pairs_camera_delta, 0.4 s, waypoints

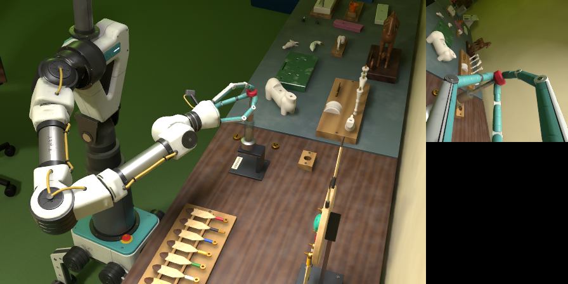R 112 -140 1502, 79 -39 47, 53 3 -85, 17, tips 0 -14 199, 15 9 199, -12 7 199. Base. Camera 1088, 0 -79 -61

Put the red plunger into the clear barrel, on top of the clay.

position x=-1 y=+8 z=+7 grip=-15 thumb thumb_x=+1 thumb_y=+12 thumb_z=-4 index index_x=-23 index_y=-13 index_z=-10 middle middle_x=+17 middle_y=-7 middle_z=-6 | base forward=+0 left=+0 turn_left=+0.0
